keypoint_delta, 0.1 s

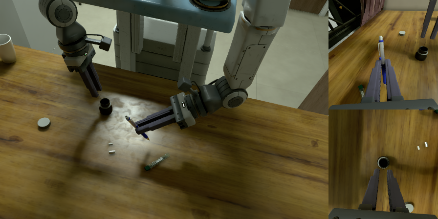R -148 549 506, 23 97 -6, -23 0 -97, 16. L -14 546 381, -88 45 -17, -19 0 98, 9. Camera 1386, 7 77 63, 100 -9 0

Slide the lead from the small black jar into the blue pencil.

R503509499500499501500499501 L500500500502500492498500508
